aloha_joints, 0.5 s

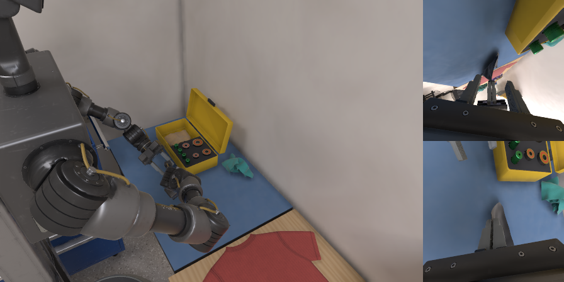R joints 44 7 -92 83 -27 -50 27, 453 87 92, 39 37 -85, 90 6 44, 2. L joints 13 46 -49 83 -27 18 158, 439 227 101, 36 -81 -47, 78 -2 62, 49. Torso joints 930. Base. Camera 88 -672 1072, 41 64 -65, 85 -52 3
[0.227, 0.811, -0.860, 1.457, -0.474, 0.317, 2.764, 0.45, 0.776, 0.115, -1.610, 1.445, -0.476, -0.866, 0.477, 0.02, 0.930, 0.000, 0.000, 0.000]

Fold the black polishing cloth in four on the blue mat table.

[0.268, 0.768, -0.884, 1.441, -0.506, 0.268, 2.755, 0.37, 0.776, 0.117, -1.616, 1.446, -0.464, -0.865, 0.473, 0.00, 0.930, 0.000, 0.000, 0.000]
